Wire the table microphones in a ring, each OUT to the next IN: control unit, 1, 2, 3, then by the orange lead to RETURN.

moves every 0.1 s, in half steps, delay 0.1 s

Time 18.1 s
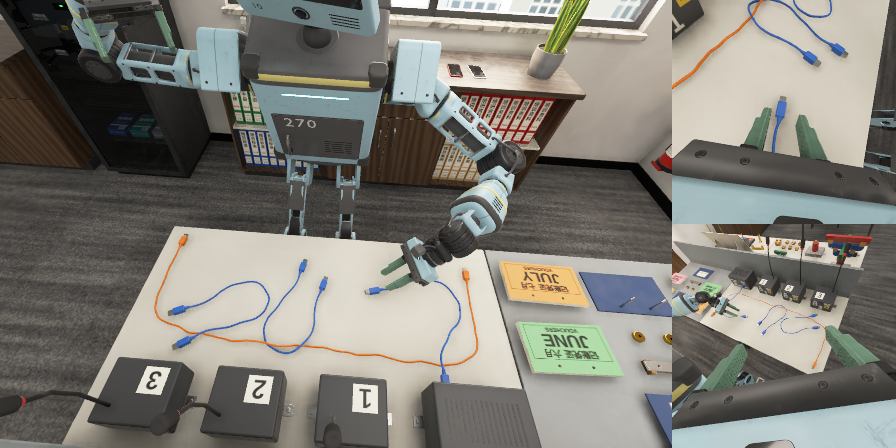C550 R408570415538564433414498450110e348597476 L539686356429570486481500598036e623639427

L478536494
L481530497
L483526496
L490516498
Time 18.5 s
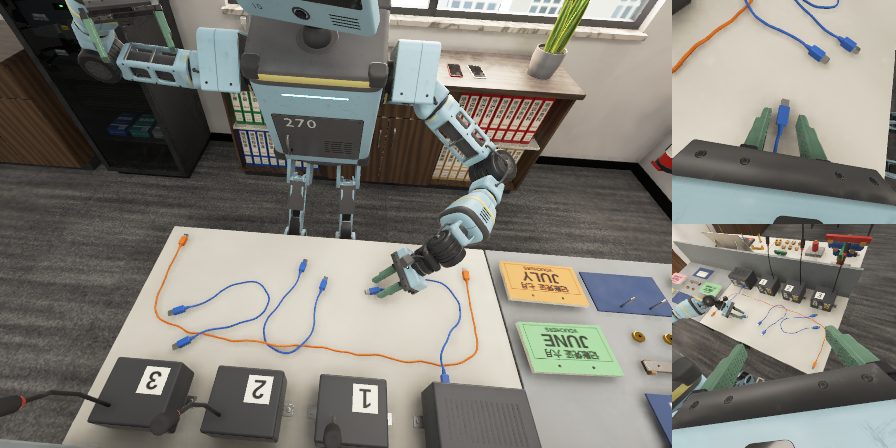C550 R408570415538564433414498450110e348597476 L535694354429569486481500598036e619645424

hold
hold
L500500500500500500464
L500500500
hold
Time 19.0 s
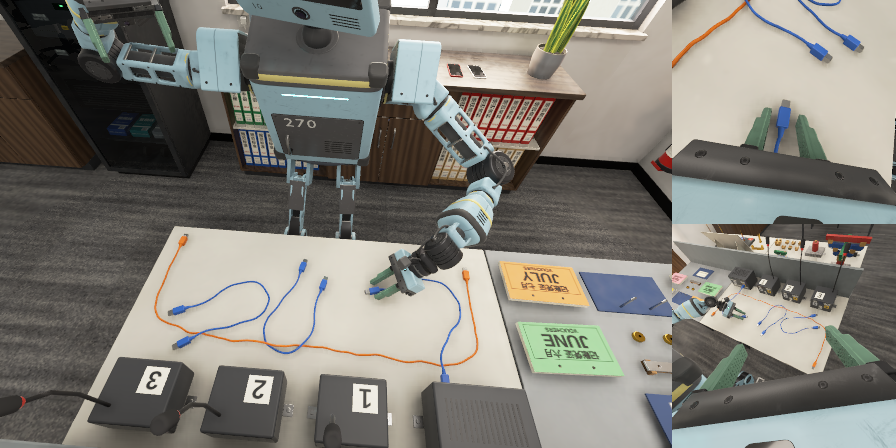C550 R408570415538564433414498450110e348597476 L534695354429569486481500598029e617646424

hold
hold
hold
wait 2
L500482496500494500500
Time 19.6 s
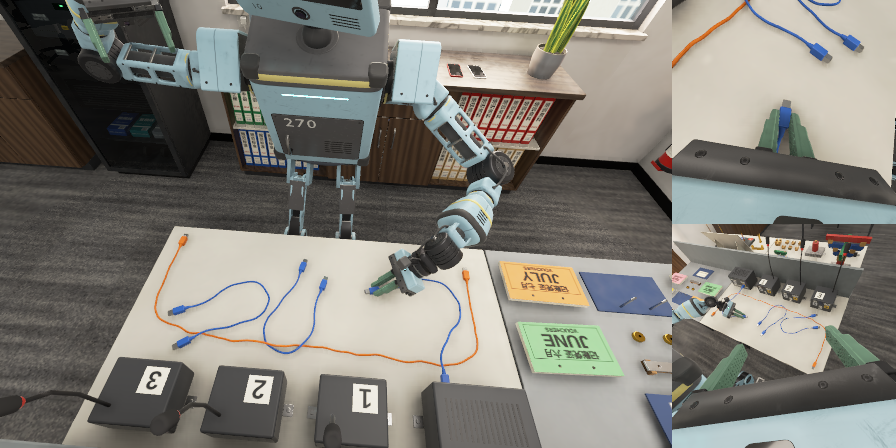C550 R408570415538564433414498450110e348597476 L534695354429569486481500598015e617646424

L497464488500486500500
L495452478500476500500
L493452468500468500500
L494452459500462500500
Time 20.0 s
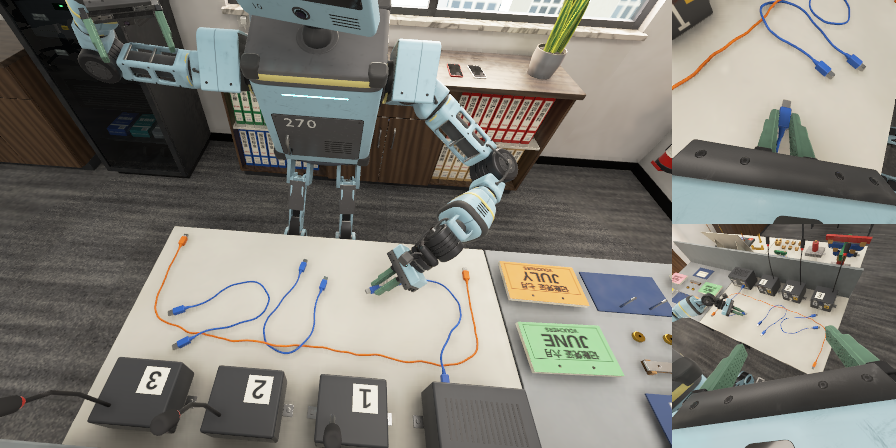C550 R408570415538564433414498450110e348597476 L533688351432570477468500595016e619644424

L491458454500462500500
L490464450500462500500
L490474450500462500500
L491480452500460500500
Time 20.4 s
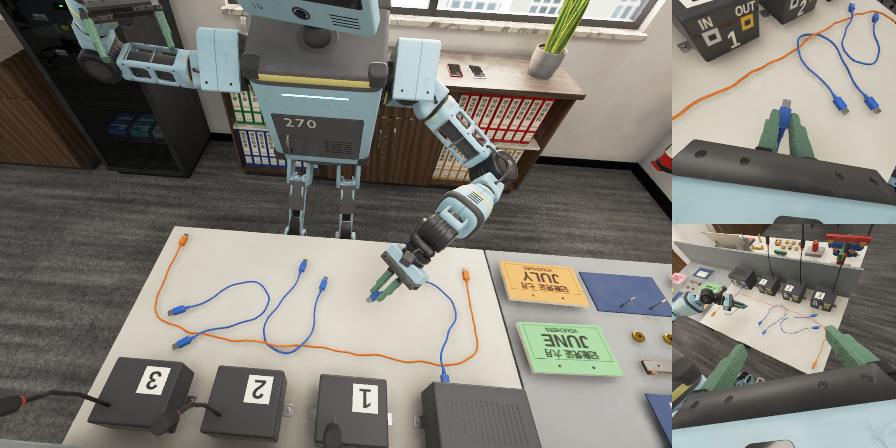C550 R408570415538564433414498450110e348597476 L531679341441570459443500582015e617643420

L492488451500460500500
L491492447500462500500
L489496444500462500500
L488498442499460498500e449522467
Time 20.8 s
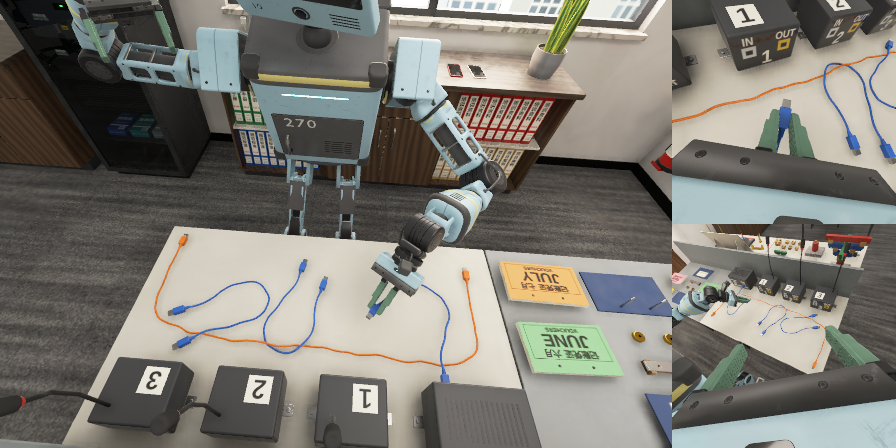C550 R408570415538564433414498450110e348597476 L529676330454570444422499563015e610648415

L489502444499460498500
L492504449498462501500
L492510456498462501500
L492522449499462498500
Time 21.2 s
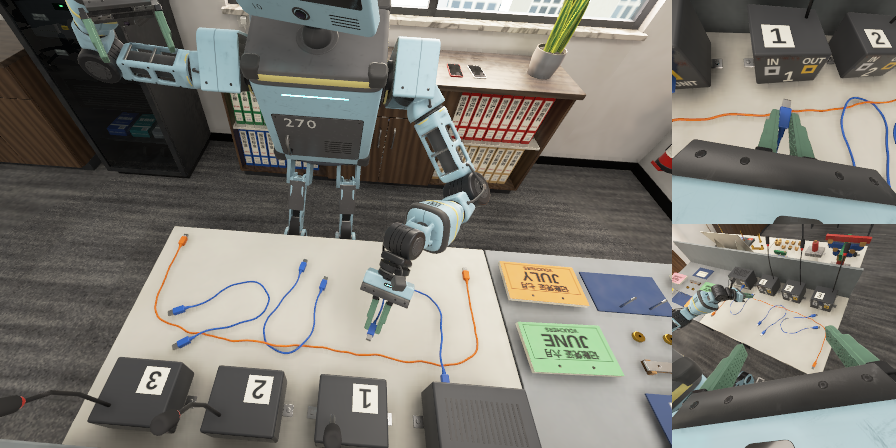C550 R408570415538564433414498450110e348597476 L527677318472569433408499538015e598653409

L491532443499462498500
L492536451500466500500e440508476
L497532467500474500500e469486472
L501518482500484500500e491480478
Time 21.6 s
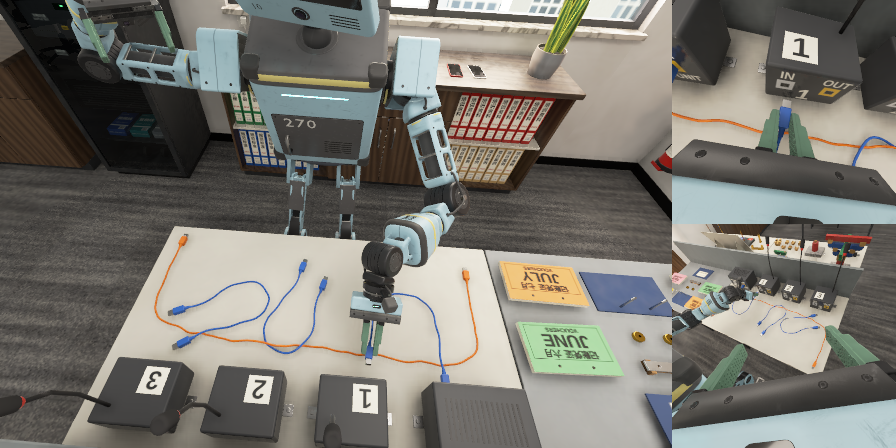C550 R407570415538564433414498450110e348597476 L525684308491570429401500513015e584656403

hold
hold
hold
hold
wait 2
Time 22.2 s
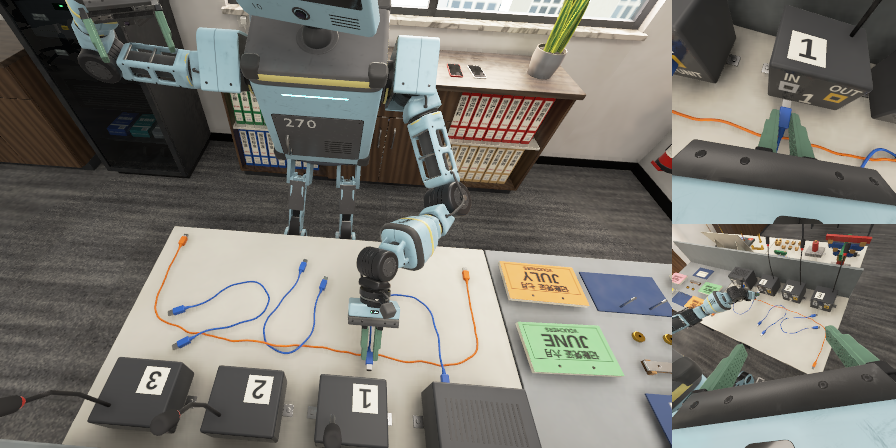C550 R408570415538564433414498450110e348597476 L525685306494569428400500508015e583654400

L500500489508500499500
L500500480514500498500
L499498477511500500500
L497500482506500500500
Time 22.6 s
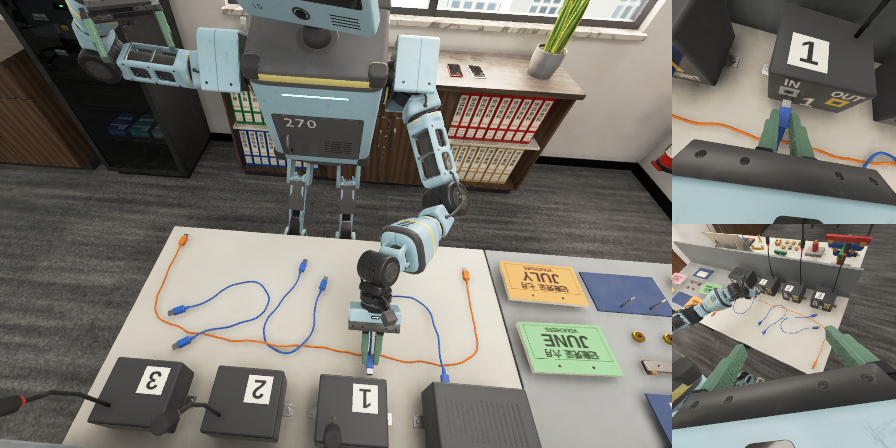C550 R408570415538564433414498450110e348597476 L526685303495574433400500508015e581652398

L499498483
L499498481
L497500477
L498500475
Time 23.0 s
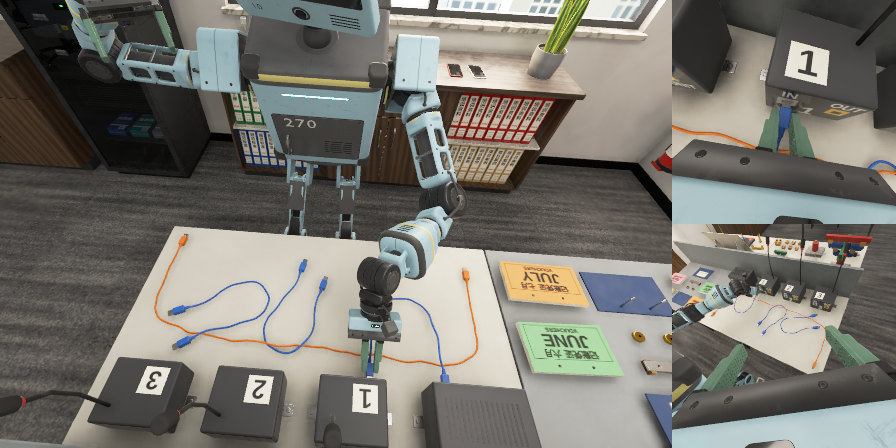C550 R408570415538564433414498450110e348597476 L525685300495575434400500508015e578650395

L498500470
L499500466e487480484
L499500466
hold
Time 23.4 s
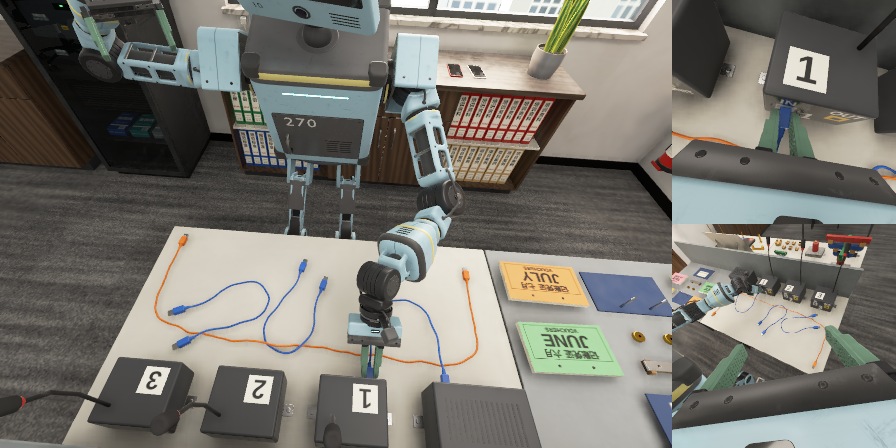C550 R408570416538564433414498450110e348597476 L525685297495577436400500508015e575647393

L500498480
L500498489e510494498
L500498496
L501498502
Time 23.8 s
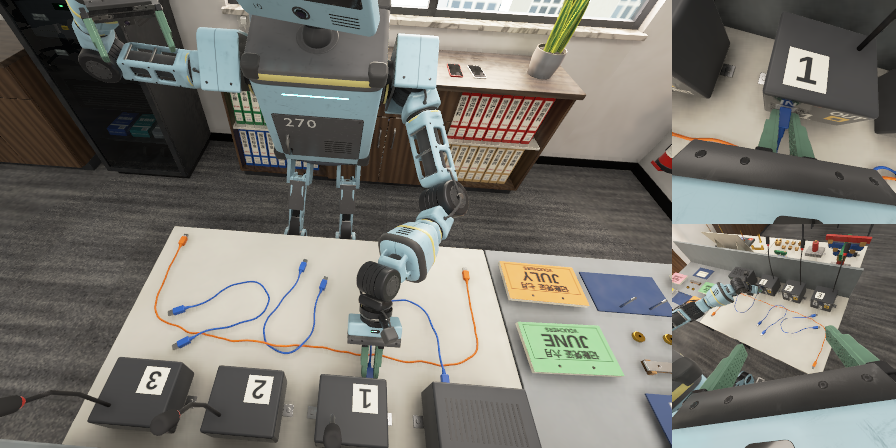C550 R408570415538564433414498450110e348597476 L525685297495576435400500508015e576646393

L501498502
hold
L499498503
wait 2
L502498504500500500521
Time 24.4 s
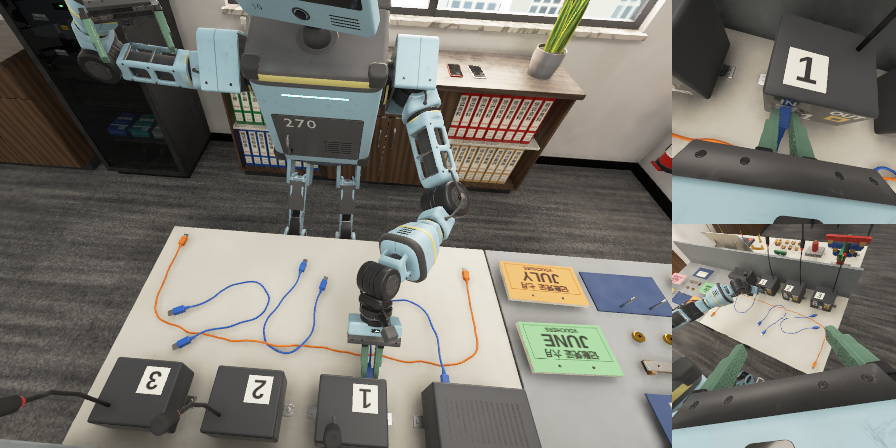C550 R408570415538564433414498450110e348597476 L525685297495575434400500508015e578646393

hold
hold
hold
L500492506502500499500
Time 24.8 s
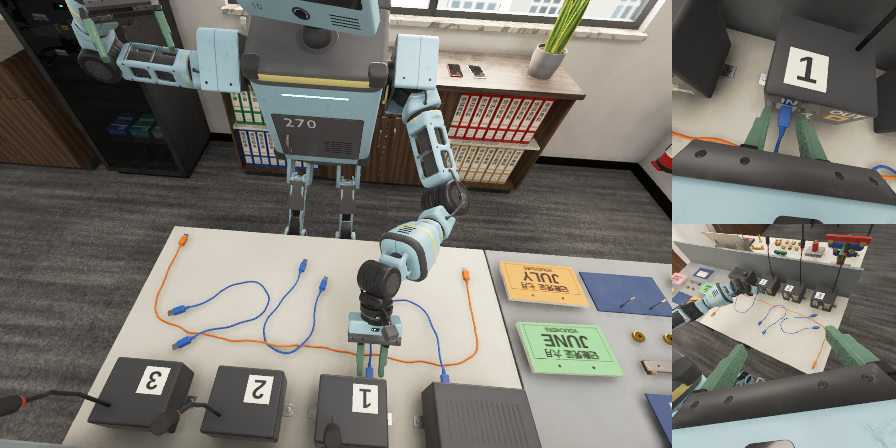C550 R408570415538564433414498450110e348597476 L525685298495575434400500508036e578646393

L501474517506502500500
L496458532514504498500
L492452547525506498500
L486462554533506497500
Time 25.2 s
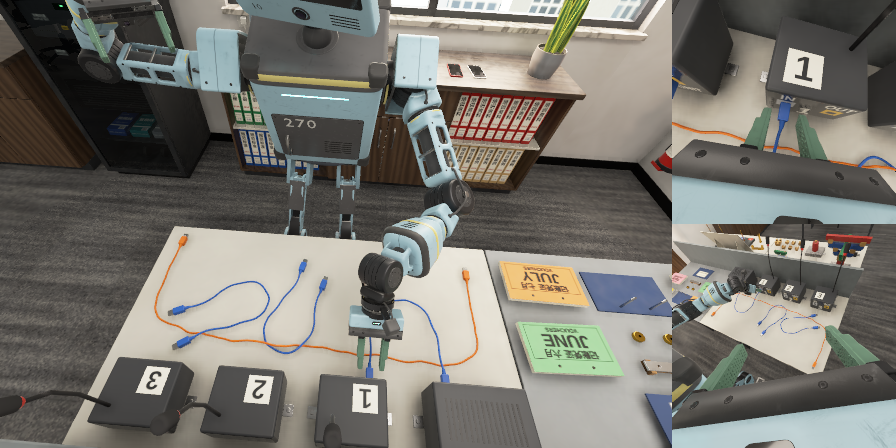C550 R408570415538564433414498450110e348597476 L525680302494578438400500509036e580645393

L482478551535506496500
L476492547537508495500
L476502545537508495500
L470508547536508493500
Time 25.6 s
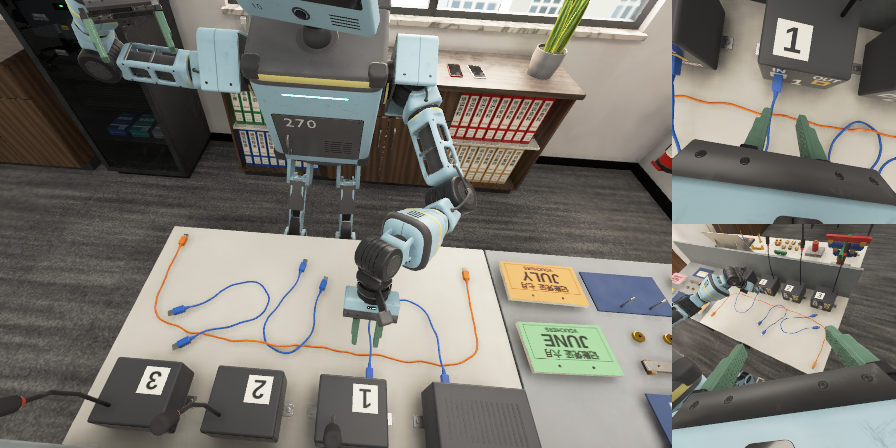C550 R408570415538564433414498450110e348597476 L521675313494591460401500515036e578640389

L466512553536508493500
L463512557536508493500
L464514559536508493500
L462516559535508491500
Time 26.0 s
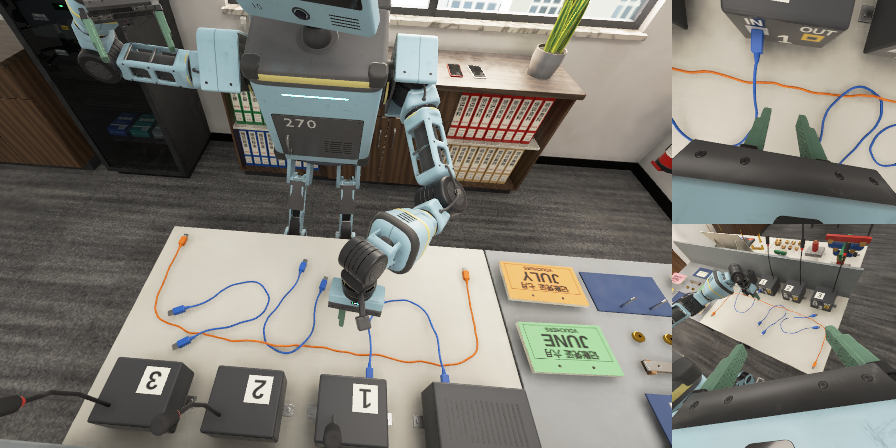C550 R408570415538564433414498450110e348597476 L514677324497599486402500521036e569637386

L462516559535508491500e455488491
L462514559535508491500e458476487
L464514559535508490500e456472488
L464514559535508490500e450474491
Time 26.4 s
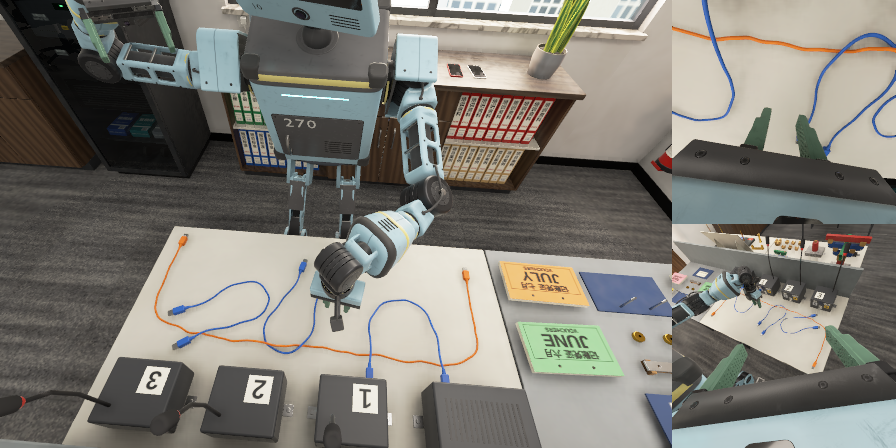C550 R408570415538564433414498450110e348597476 L506680337503599513404500527036e559634384

L464514559535508490500e446476495
L468512553530506489500e446478497
L473510544525504492500e452484501
L481506527516504496500e466490501
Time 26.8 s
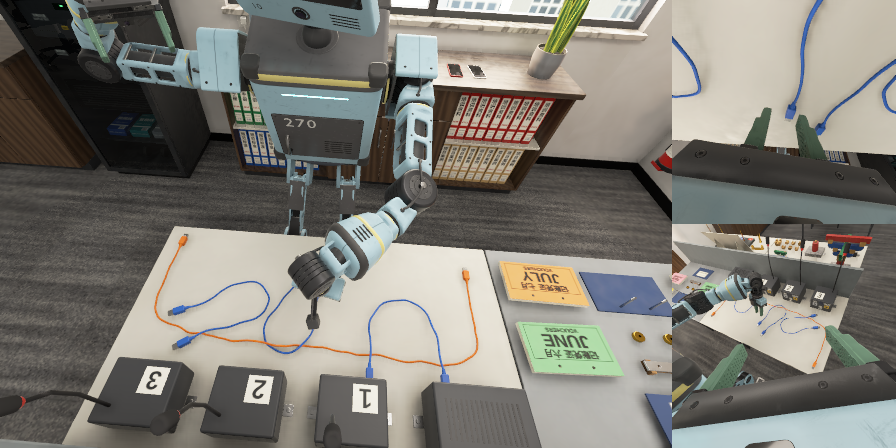C550 R408570415538564433414498450110e348597476 L499683349513592536405500532036e548629382

L492502512508502499500
hold
hold
hold
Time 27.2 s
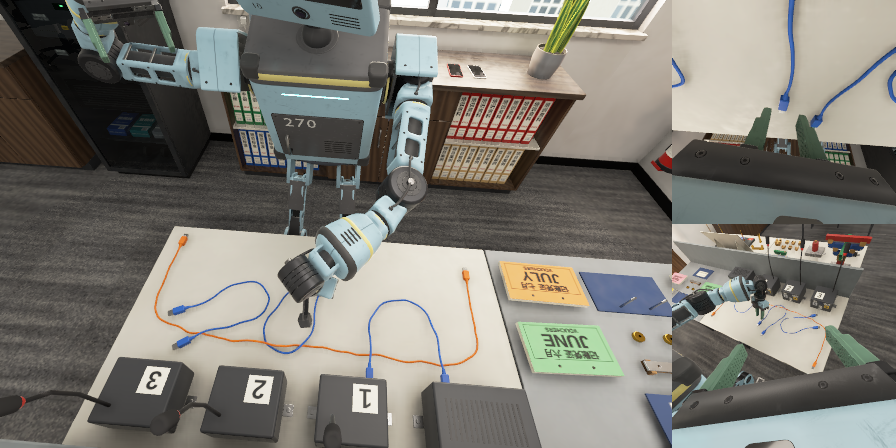C550 R408570415538564433414498450110e348597475 L496684353515589543406500534036e543628383

hold
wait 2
L505520511500498500500
L508538523500496500500e529516501
L510544524500496500500e529516501
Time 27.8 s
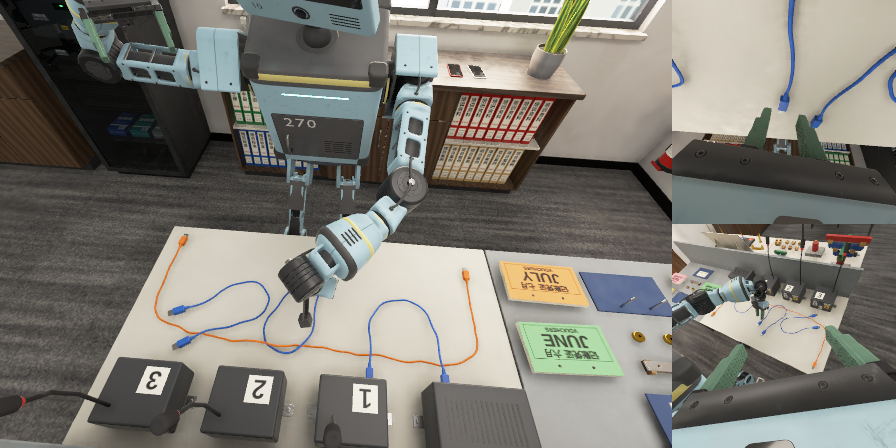C550 R407570415538564433414498450110e348597475 L497685354515589543406500533036e544629383

L508536518500496500500
L504532516
L502528510
L500518506
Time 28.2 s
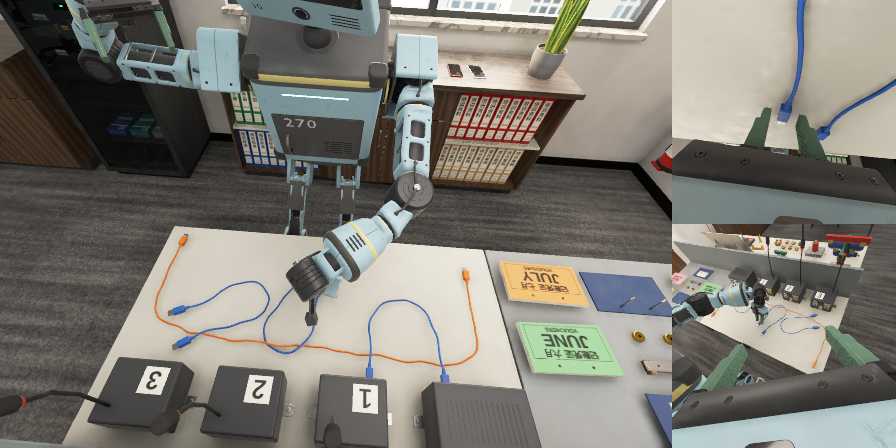C550 R408570415538564433414498450110e348597476 L498694358514589544405500530036e549633383

L501506502
hold
L500500500500500500464
hold
